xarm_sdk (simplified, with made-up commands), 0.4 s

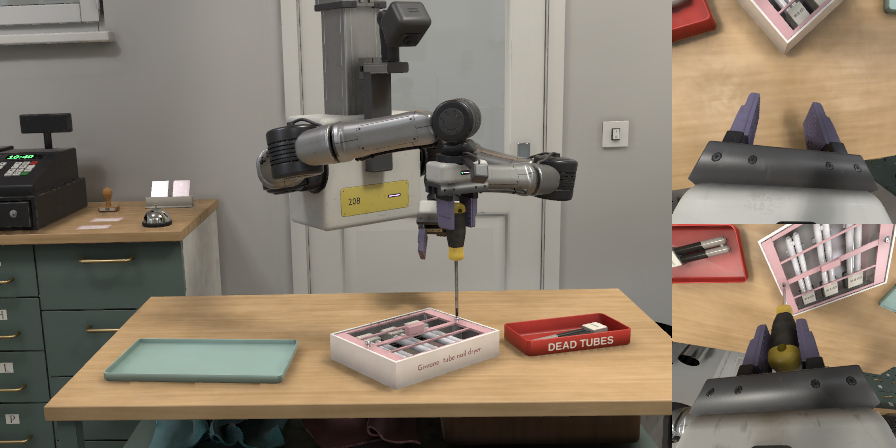R 652 -235 227, 0 0 -100, -18 -98 0, 31. L 483 -132 126, 42 -49 -76, -76 -65 0, 56. Base. Camera 1675 -1148 496, -82 53 -19, 55 84 -3
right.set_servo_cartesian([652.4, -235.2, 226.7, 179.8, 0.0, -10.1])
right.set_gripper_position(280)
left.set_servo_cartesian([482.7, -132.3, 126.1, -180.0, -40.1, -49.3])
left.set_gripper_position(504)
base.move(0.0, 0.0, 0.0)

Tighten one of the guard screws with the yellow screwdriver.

right.set_servo_cartesian([653.2, -236.2, 227.6, 180.3, 0.1, 39.9])
right.set_gripper_position(194)
base.move(-0.1, 0.0, 0.0)
